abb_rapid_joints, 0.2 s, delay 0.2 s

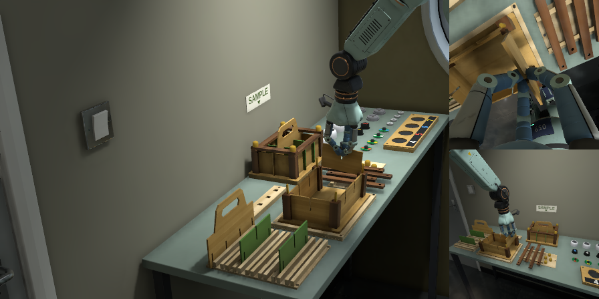R joints 19 14 116 0 35 136, 409 -154 147, 9 -8 -99, -90 -44 -5, 0, tips 0 -7 145, 9 6 147, -6 2 146. Torso joints 272. Base. Camera 14 1422 772, 40 -85 -35, -91 -40 -8
MoveAbsJ [18.8,14.4,116.4,0.1,35.1,135.6], vmax, fine, tool0;
g_MoveTo 0.0;
Set_thumb [0.0,-7.4,145.4];
Set_index [8.6,5.5,146.9];
Set_middle [-6.0,1.8,145.6];
Set_torso [271.9];
Set_base [0.0,0.0,0.0];

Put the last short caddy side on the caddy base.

MoveAbsJ [18.2,17.3,112.2,-0.9,40.3,136.2], vmax, fine, tool0;
g_MoveTo 5.8;
Set_thumb [0.0,5.6,137.8];
Set_index [-12.3,-6.8,132.3];
Set_middle [11.3,-6.4,133.3];
